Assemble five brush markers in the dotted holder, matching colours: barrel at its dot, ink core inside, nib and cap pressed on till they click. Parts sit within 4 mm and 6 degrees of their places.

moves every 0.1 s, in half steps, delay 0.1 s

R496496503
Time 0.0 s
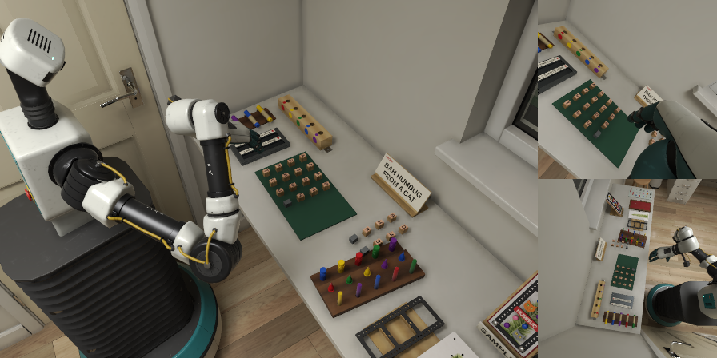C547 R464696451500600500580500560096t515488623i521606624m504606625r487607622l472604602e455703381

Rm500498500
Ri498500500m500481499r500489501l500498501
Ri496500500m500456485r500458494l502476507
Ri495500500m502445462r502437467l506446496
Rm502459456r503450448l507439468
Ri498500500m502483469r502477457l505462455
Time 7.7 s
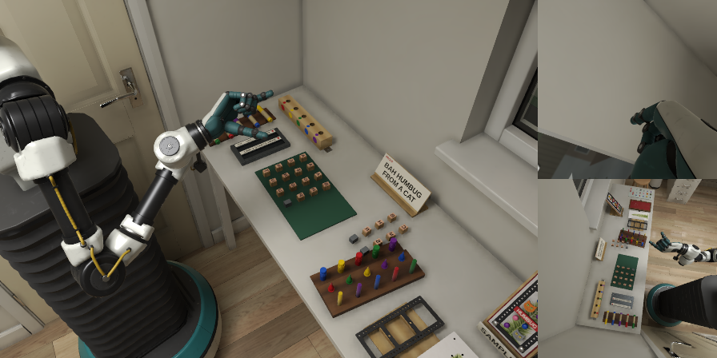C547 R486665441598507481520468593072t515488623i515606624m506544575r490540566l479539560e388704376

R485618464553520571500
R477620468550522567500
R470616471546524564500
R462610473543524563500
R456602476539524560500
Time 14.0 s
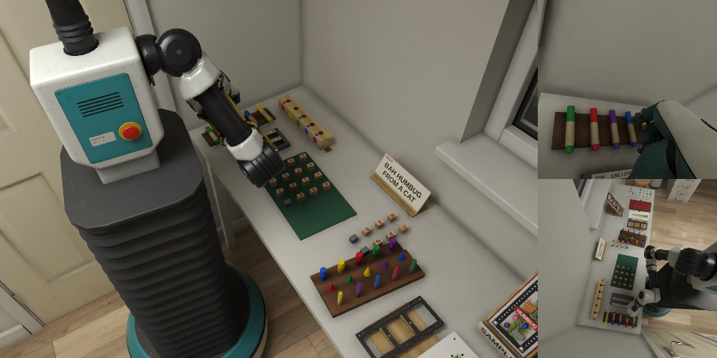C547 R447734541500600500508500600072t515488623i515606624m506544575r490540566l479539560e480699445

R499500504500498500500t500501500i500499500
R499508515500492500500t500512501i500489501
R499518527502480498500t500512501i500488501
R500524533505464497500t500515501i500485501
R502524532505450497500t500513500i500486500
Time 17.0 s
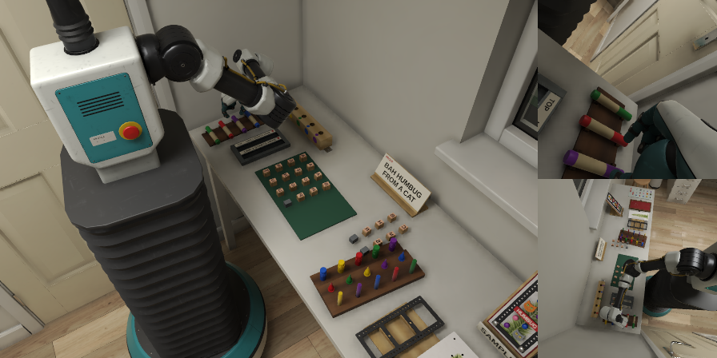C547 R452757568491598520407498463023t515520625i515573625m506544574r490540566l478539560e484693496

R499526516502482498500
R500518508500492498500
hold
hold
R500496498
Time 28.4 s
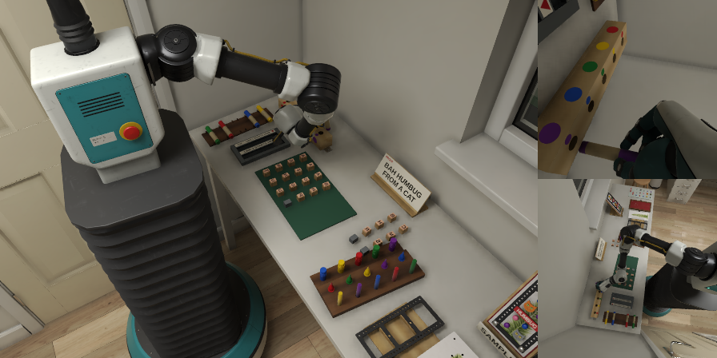C547 R529745543581554520479496598002t515534624i516560625m506544569r490540561l479538555e516659461

R483480487502512500500
R496474489
R501480494500504500500
hold
hold
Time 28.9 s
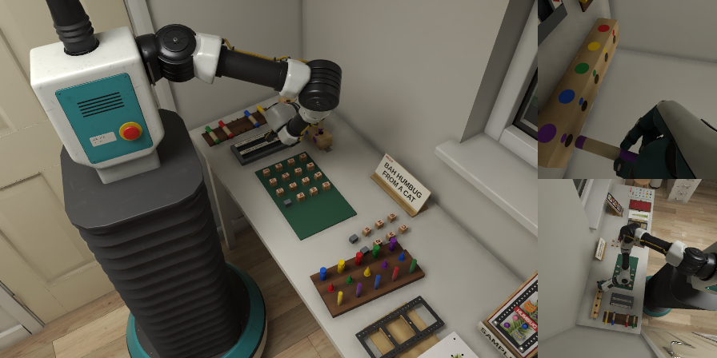C547 R527741540582554516485495599002t515534624i516560625m506544569r490540561l479538555e517655463

hold
hold
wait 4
R496500501499500496500
R494504501498500490500
R494508501498500490500
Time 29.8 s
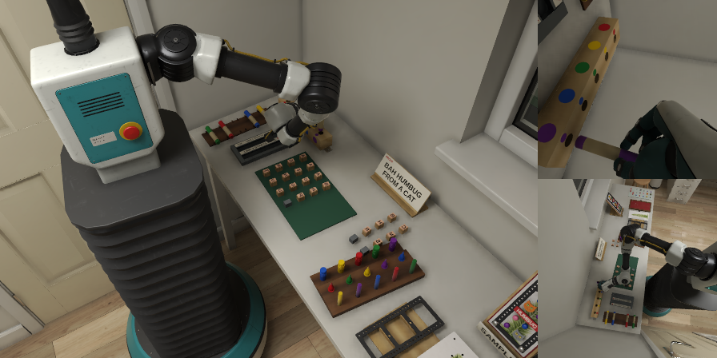C547 R527742540584552515485496599002t515534624i516560625m506544569r490540561l479538555e516659460

R494508501
R496512501
R496516501
R498520500
R498524500
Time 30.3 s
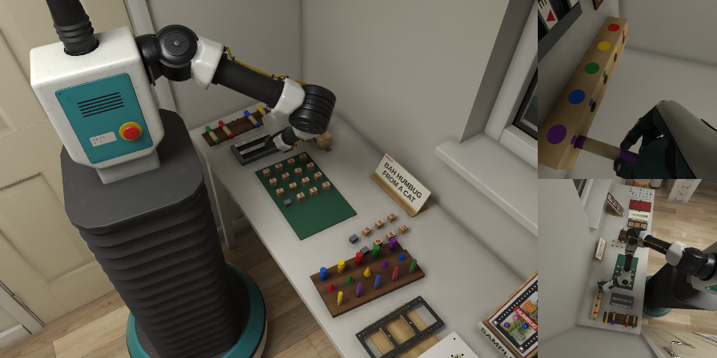C547 R527746540585550515485497599002t515534624i516560625m506544569r490540561l479538555e511667454

R496528501
R496532501
R498530500
R498524500
R498512500
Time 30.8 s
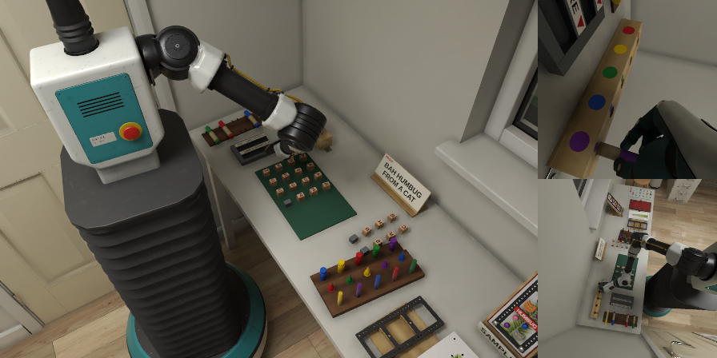C547 R526754540585550515485497599002t515534624i516560625m506544569r490540561l479538555e505677451

hold
R496498503
hold
hold
R498496500t501506498i501494498
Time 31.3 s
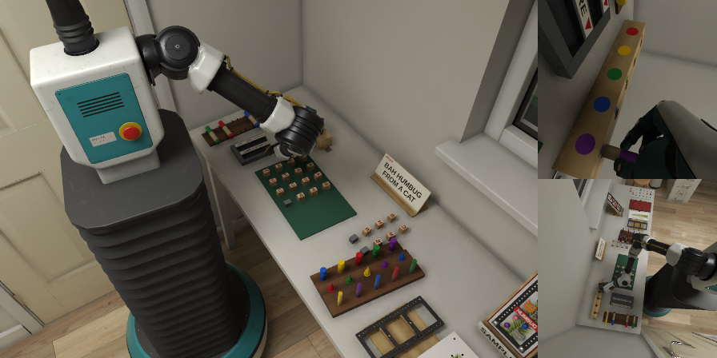C547 R526754540585550515484497599002t515534624i516560625m506544569r490540561l479538555e504678451

R496496501t501500500i500500501
R496496501500500498500t500498500i500502500
R492494500t500496500i500504500
R481488498t500489500i500510499m500500501r500500501l500500501
R465482497t500487500i499513500m500500502r500500502l500500502
R435484501498498500500t500491500i499509500r500501504
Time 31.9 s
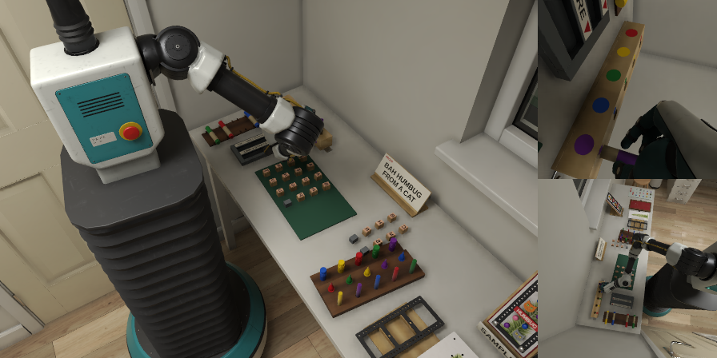C547 R524753540585550515484497599014t515527625i516567625m506544569r490540561l479538555e504678450

R407492504496494501500m500500502l500500502
R392504510491480504500m500500502r500500502
R392510511485464507500m500500502r500500502l500500501
R407514513480452510500m500500502l500500501
R422514509478446511500m500500502
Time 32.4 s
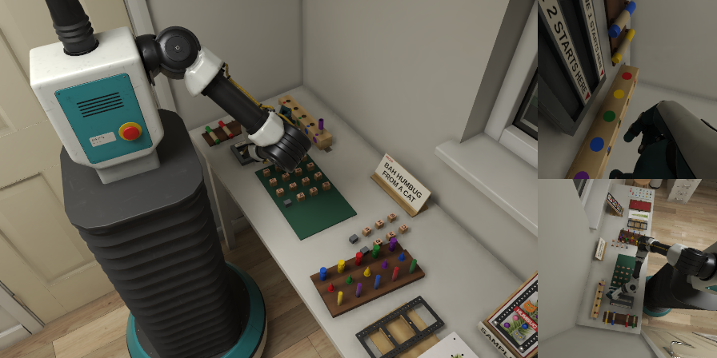C547 R500754542580554526467504594024t515520624i515574626m506544572r490540565l479538558e496685443

R433512509476444511500l500501501
R435510511476444511500
R443508511478452511500l500501501
R451506510481460508500
R459504510487468507500
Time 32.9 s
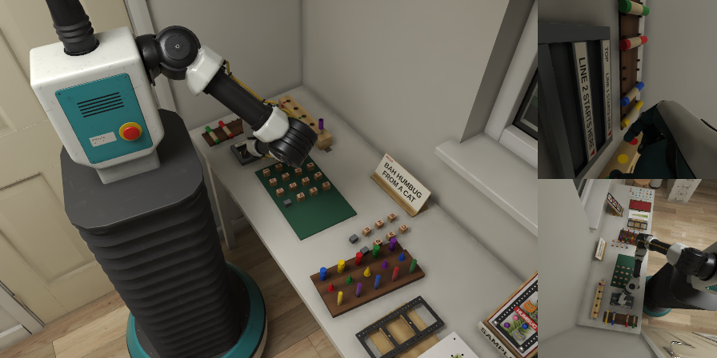C547 R484758545558567545429516569024t515520624i515574626m506544574r490540566l478539559e501681445

R465502509491474506500
R473502507491478504500
R475502507490480502500
R477502509491480504500
R475502509491482504500
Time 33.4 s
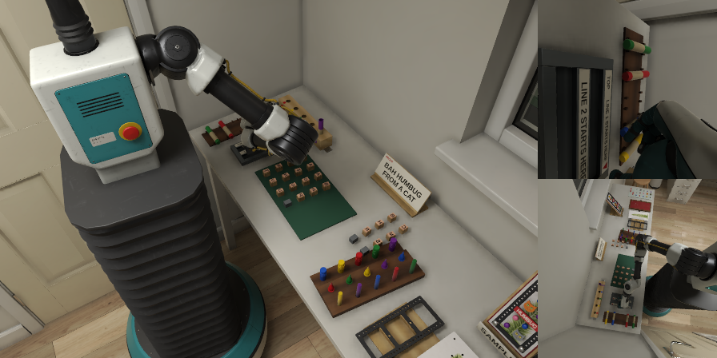C547 R476759547545574550415518550024t515520624i515574626m506544574r490540566l478539559e501682448

R475502509491480504500
R473502509491478504500
R473502509491478504500
R471502510491478504500
R472502512489476504500
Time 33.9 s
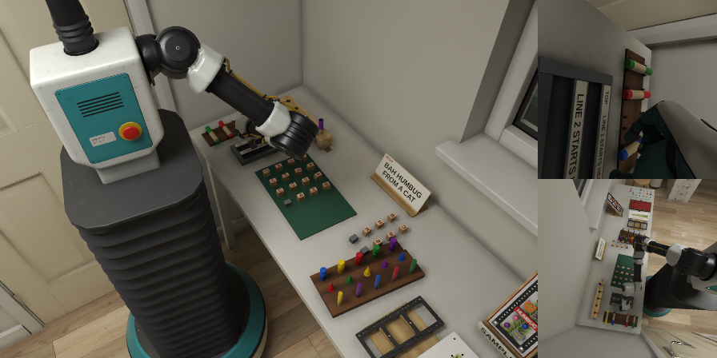C547 R469760550533579552407517532024t515520624i515574626m506544574r490540566l478539559e502682453

R470502512489476504500
R468502515489474504500
R469504517487472505500
R469502520487470505500
R466502525485468507500
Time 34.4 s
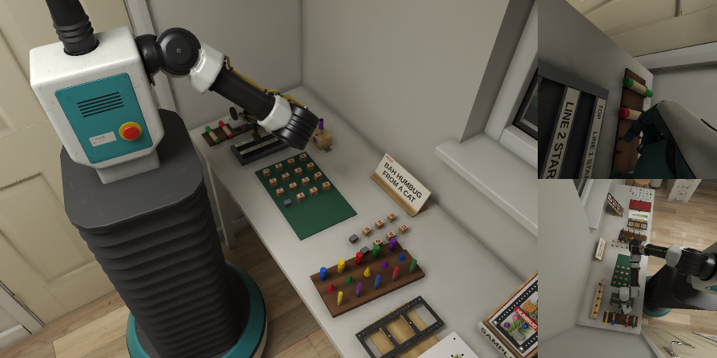C547 R461762553518585549402516508024t515520624i515574626m506544574r490540566l478539559e502683464

R467502531483466507500
R471500538483464507500
R487494546483462507500
R502490553483460507500
R519488553483462507500
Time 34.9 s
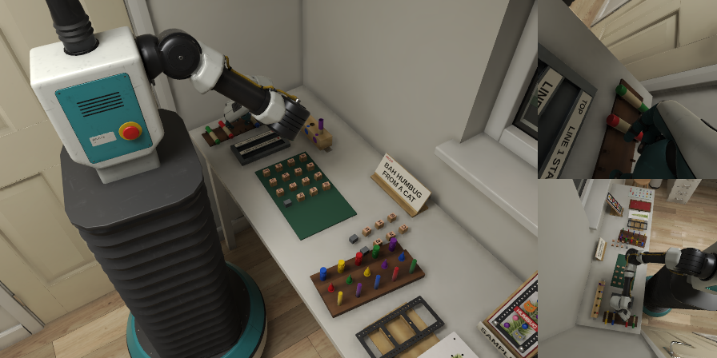C547 R455763562499592540403509476024t515520624i515574626m506544574r490540566l478539559e495689482

R527486554485468507500
R533486553489474504500
R533490553491480504500
R524500540494488501500
R515506525
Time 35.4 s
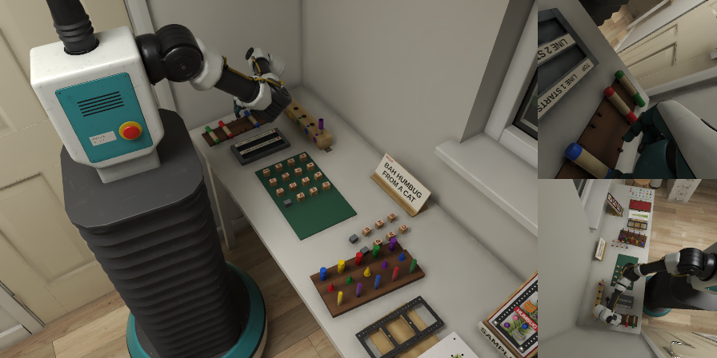C547 R462761576485595528412500452024t515520624i515574626m506544574r490540566l478539559e483690503

R506506511
hold
hold
hold
R500496498500500500500
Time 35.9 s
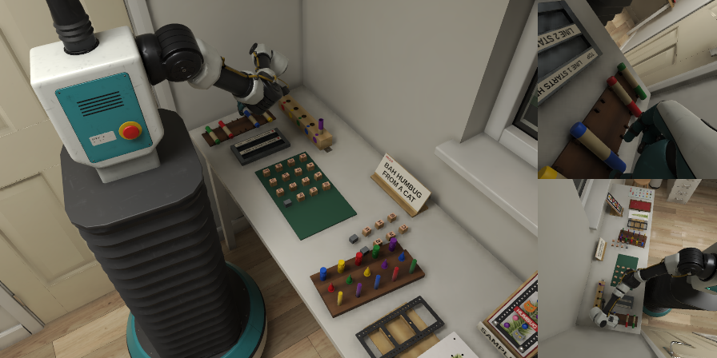C547 R464762578485595527412500452024t515520624i515574626m506544574r490540566l478539559e480690506

hold
R500504498t500505500i500494500
R501514496
R501522496t500505500i500494500
R500526498t500504500i500494500
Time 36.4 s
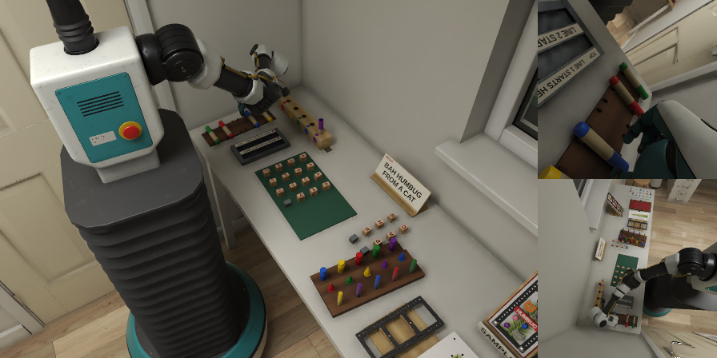C547 R464764578485595527413500452017t515524624i515569626m506544574r490540566l478539559e479690507

R498520498t500504500i500494500
Rt500504500i500494500
Rt500505500i500493500
Rt500505500i501493500
Rt500505500i500498500
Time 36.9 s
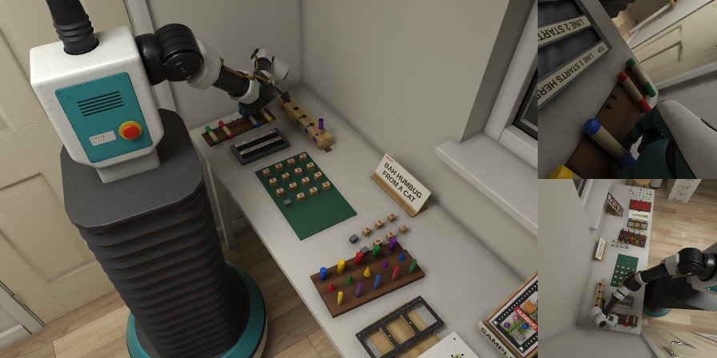C547 R464768578485595527413500452006t515531625i515560626m506544574r490540566l478539559e477690508

Rt500502499i501495498
Rt500507498i501491497m500500499r500500498l501500499
Rt501511496i502486495m500500497r500500497l501500497
Rt501514496i502486495
Rm500500497r500500497l501500497
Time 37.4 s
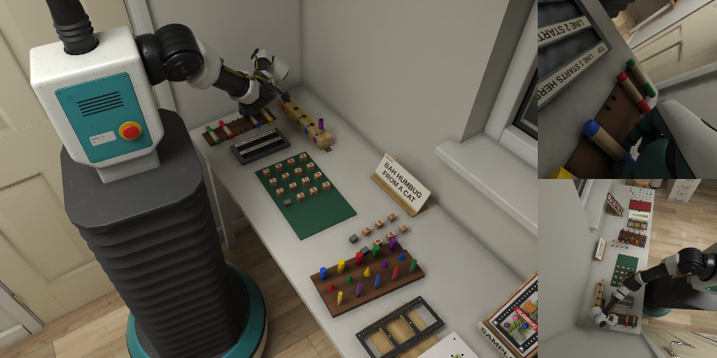C547 R464768578485595527413500452005t515531624i516558626m506544572r490540564l479539557e477690508

Rm500500497r500500497
Rm500500497l500500498
Rm500500497r500500497l500500498
R499496496
R499496494m500500497r500500497l500501498
hold
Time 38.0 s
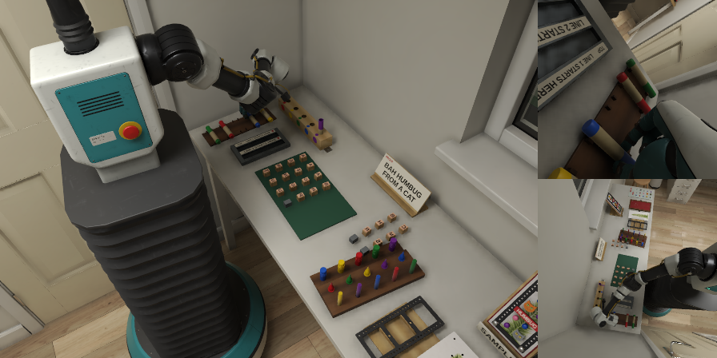C547 R464768578485595527413500452005t515531624i516558625m506544568r491540559l479539554e477691508

hold
Rt502513496m500500497r499501499l500501499
hold
Rl501499501
Rl501499501
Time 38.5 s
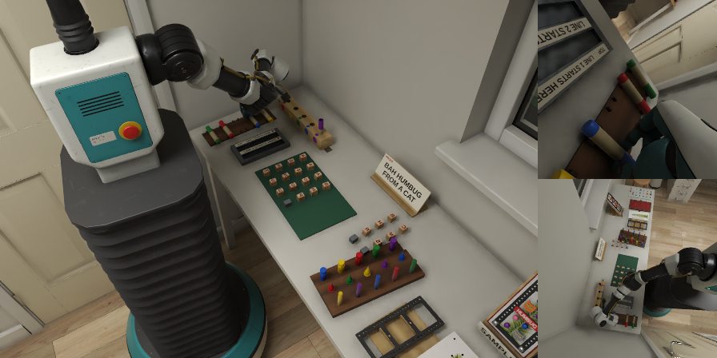C547 R464768577485595527413500452005t515532624i516558626m507544563r490541557l479540553e477691508

hold
Rl501499501
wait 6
R500478498
R502456498500500498500
R515438495494508491500
R527432491488516482500
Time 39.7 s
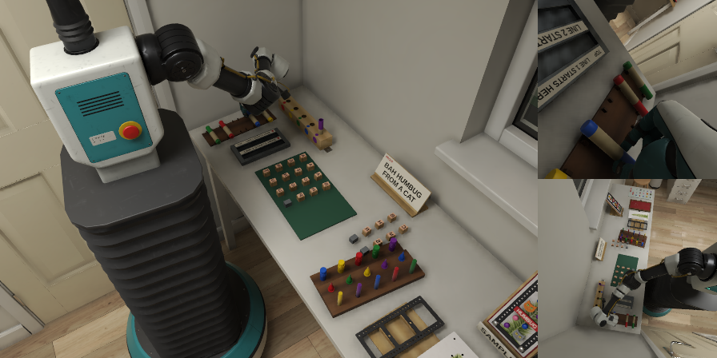C547 R466761577488596526412501453004t515532624i516558626m507544563r490541558l479539553e482689505

R539442490484526473500
R541460492483532465500
R543476491482538459500
R541484492481540457500
R539490492485542456500
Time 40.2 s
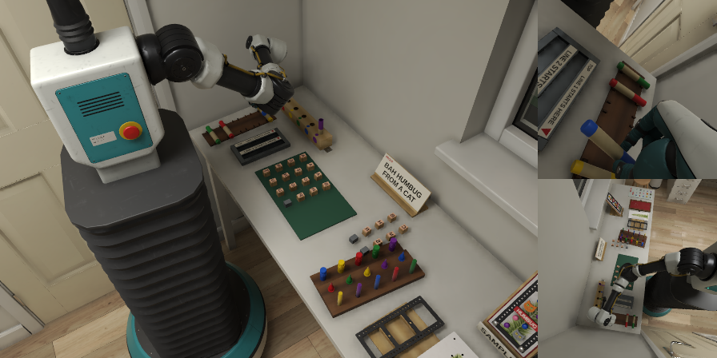C547 R477752575519597512406522475004t515532624i516558626m507544563r490541558l479539553e488687501

R538490494489542455500
R539492492493544455500
R541492492497544454500
R543494491501542453500
R543494491507542452500
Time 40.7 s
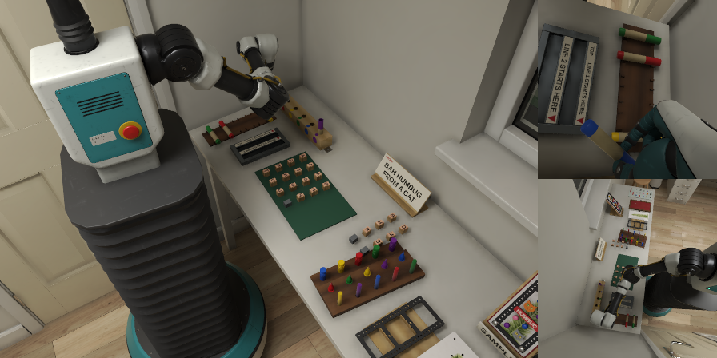C547 R490750572558580488420560510004t515532624i516558626m507544563r490541558l479539553e483691500

R541494492511540453500
R543494491515540452500
R543494491521538453500
R545496489525534454500
R545494489532530455500
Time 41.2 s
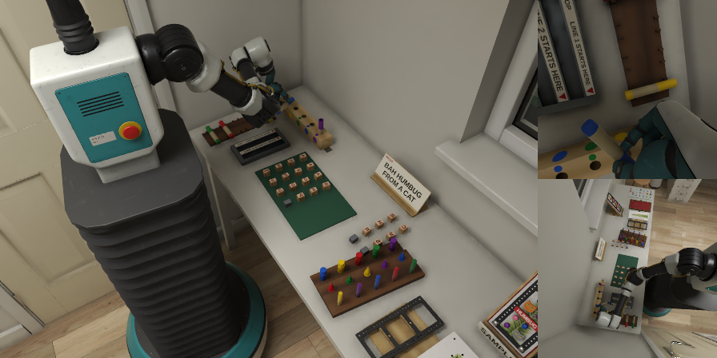C547 R501749570578557474455580540004t515532624i516558626m507544563r490541558l479539553e478697496

R547494491536528456500
R545494489541524459500
R546494487545518462500
R544492487550510465500
R542490487551504471500
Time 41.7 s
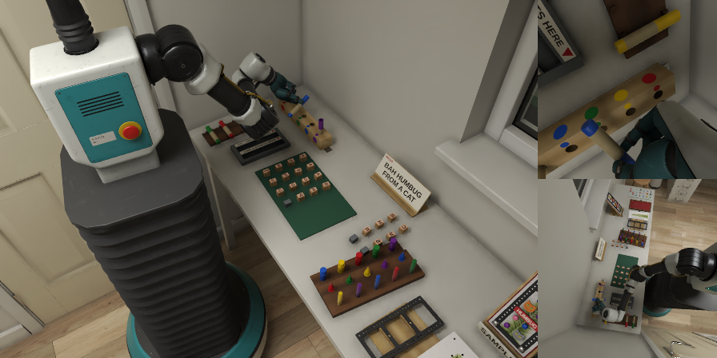C547 R514747567589537472494569573004t515532624i516558626m507544563r490541558l479539553e479700486

R540490488551498480500
R538490488548492486500
R534492487544488493500
R530492488538484498500
R528492488533482503500
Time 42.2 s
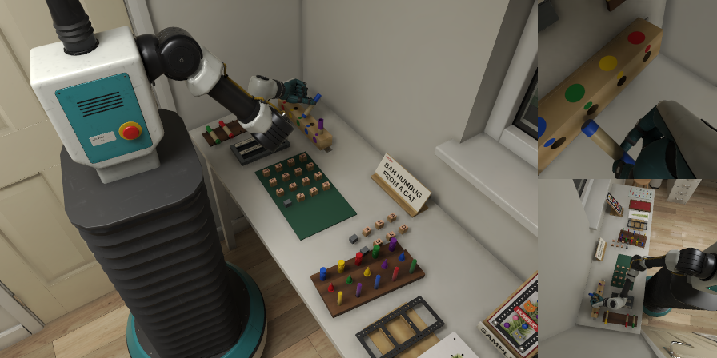C547 R524745565594533491497533594004t515532624i516558626m507544563r490541558l479539553e491694471

R527494491530482506500
R527494491525482511500
R527496491519482514500
R527496491515482515500
R527498493511482514500
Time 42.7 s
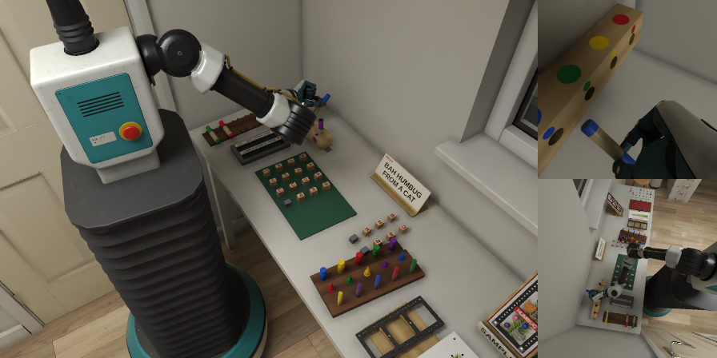C547 R532745563590541516478509597004t515532624i516558626m507544563r490541558l479539553e505679465

R527502493507484515500
R525508495506486517500
R525518495504488518500
R524528495501490516500
R515536495500494510500
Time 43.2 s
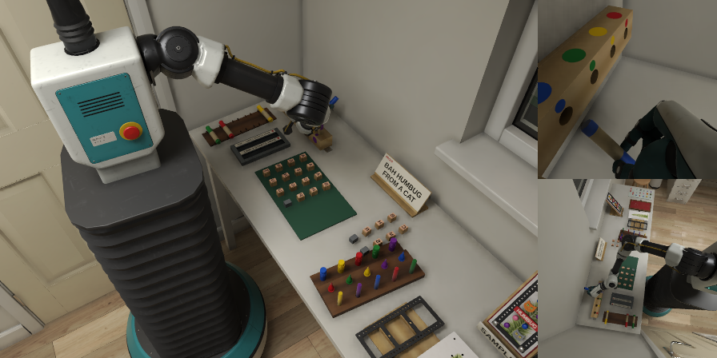C547 R538749562581551529466501594004t515532624i516558626m507544563r490541558l479539553e512669467

R502532498499496506500
R487514495
R476492493
R467476490
R465468491
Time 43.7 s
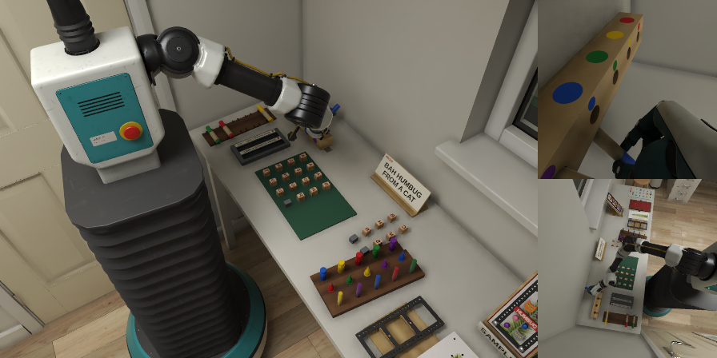C547 R536753560578555530464500593004t515532624i516558626m507544563r490541558l479539553e511670466

R465468489500504500500
R463472489502506500500
R461476489502510500500
R459480488504514499500
R458484486504518501500
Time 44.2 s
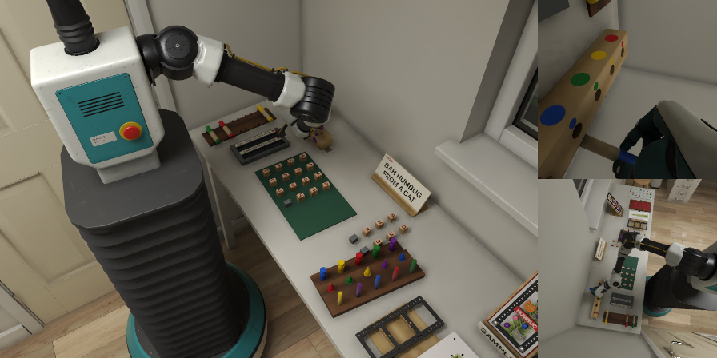C547 R527747557580554526470498595004t516532624i516558625m507544563r490541558l479539553e512667463

R458488486504518501500
R460488486502516502500
R465486487502514500500
R484478489502510500500
R500474490502508500500
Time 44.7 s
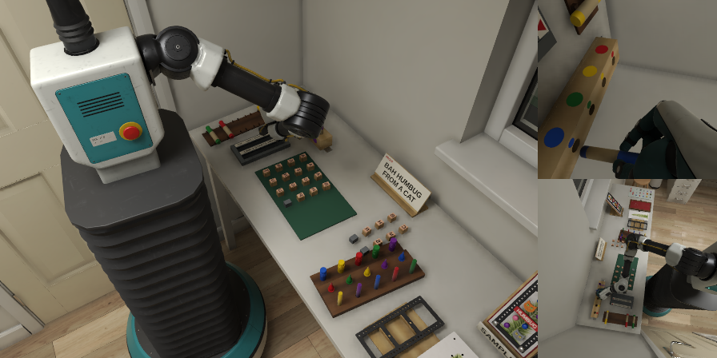C547 R519744553582555517482496598003t516532624i516557625m507544563r490541558l479539553e509673459

R505480495
hold
hold
hold
hold
hold
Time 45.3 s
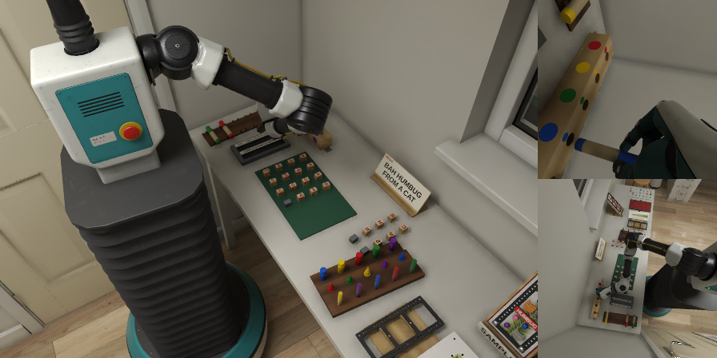C547 R520741552582554516485495599003t516532624i516557625m507544563r490541558l479539553e511670460

R497498505
hold
hold
hold
R495498503496500501500
R495502503494500501500
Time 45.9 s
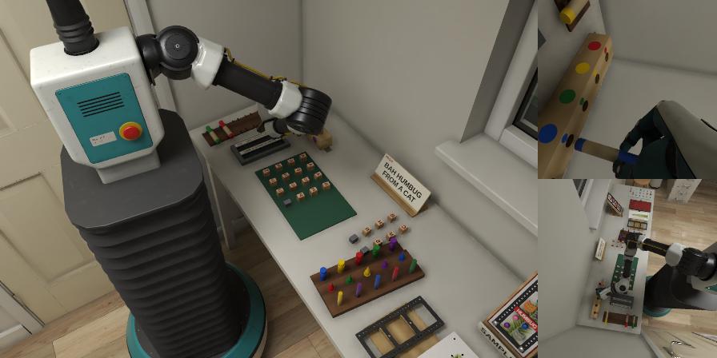C547 R520742552582555516485495599003t516532624i516557625m507544563r490541558l479539553e510671460

R495504503494500501500
R496506503496500501500
R496508503
R498514500
R498518500
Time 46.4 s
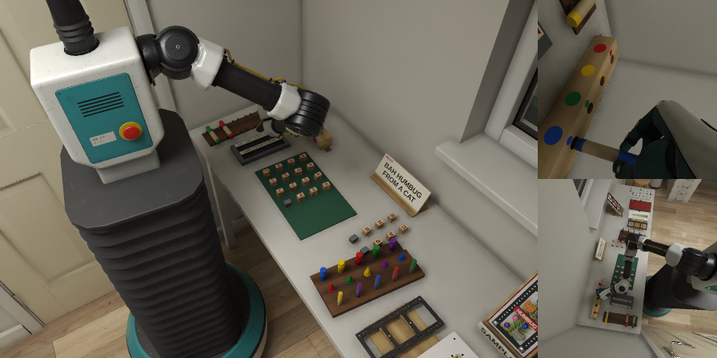C547 R520744553582556514485498599003t516532624i516557625m507544563r490541558l479539553e508674459

R498522500
R496528501
R496532503
R498530502
R498524500
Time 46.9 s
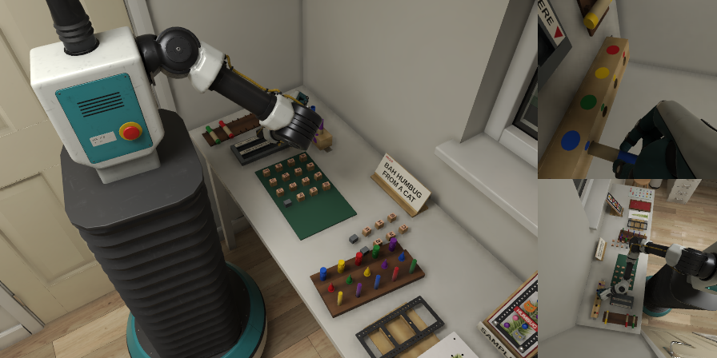C547 R520752553582556514485498599003t516532624i516557625m507544563r490541558l479539553e502683457

R498514500
hold
hold
hold
R496496501t501506498i501494498l500499501
Rt500499500i500499500l500500501
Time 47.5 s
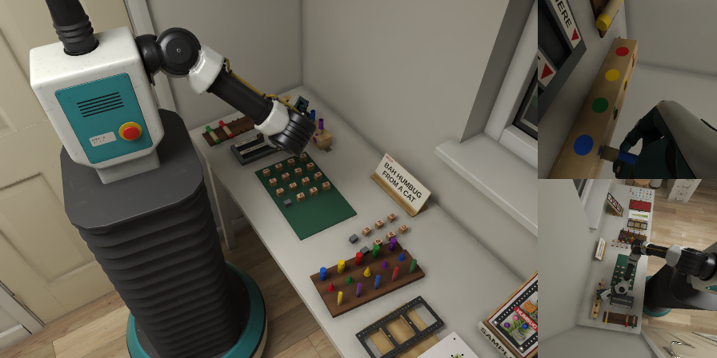C547 R520754553582556514485498599004t516532624i516557625m507544563r490541558l479539553e500684457

R496496501t500498500i500502500l500501500
R494494499t500496500i500504500l500501500
R481486498t500490500i499513500m500500502r500500502l501500501
R467480497498498500500t500488500i499515500m500499505r500500504l500500503
R436480497495488503500t499493500i499511500m500499504r500499503
